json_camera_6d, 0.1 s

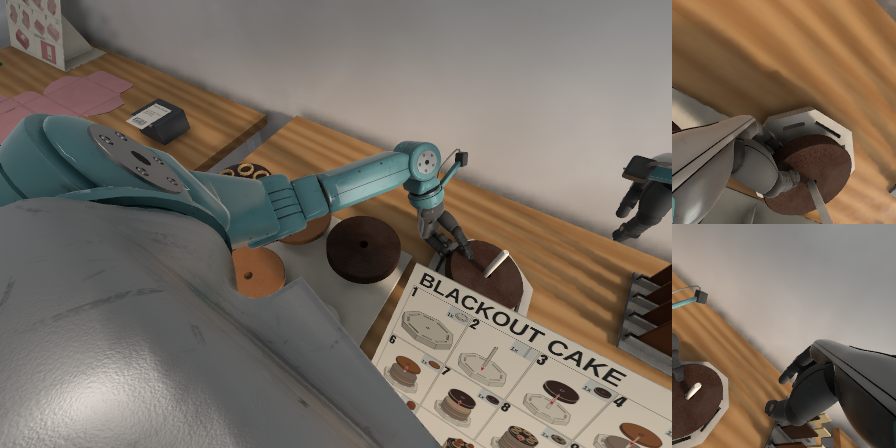R 385 -4 443, 1 61 79, 53 -68 52, 17, tips 15 25 125, 15 70 126, 7 43 75. L 254 63 663, 65 75 -15, 24 -39 -89, 10, tips 15 -33 123, 15 -71 126, 6 -45 63. Base. Head 52 52. Camera 1485, 0 -61 -79
{"right": {"position": [0.385, -0.004, 0.443], "rotation": [-0.851, -0.414, 0.324, 0.526, -0.677, 0.515], "gripper": 0.017, "thumb": [0.015, 0.025, 0.125], "index": [0.015, 0.070, 0.126], "middle": [0.007, 0.043, 0.075]}, "left": {"position": [0.254, 0.063, 0.663], "rotation": [0.722, -0.541, 0.431, 0.240, -0.389, -0.889], "gripper": 0.010, "thumb": [0.015, -0.033, 0.123], "index": [0.015, -0.071, 0.126], "middle": [0.006, -0.045, 0.063]}, "base": [0.000, 0.000, 0.000], "head": [0.905, 0.909]}

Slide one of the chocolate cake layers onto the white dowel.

{"right": {"position": [0.386, -0.004, 0.443], "rotation": [-0.851, -0.415, 0.323, 0.526, -0.677, 0.515], "gripper": 0.017, "thumb": [0.015, 0.025, 0.124], "index": [0.015, 0.069, 0.126], "middle": [0.007, 0.043, 0.075]}, "left": {"position": [0.257, 0.066, 0.661], "rotation": [0.721, -0.543, 0.430, 0.303, -0.311, -0.901], "gripper": 0.014, "thumb": [0.015, -0.027, 0.123], "index": [0.015, -0.074, 0.125], "middle": [0.006, -0.045, 0.063]}, "base": [0.000, 0.000, 0.000], "head": [0.904, 0.909]}
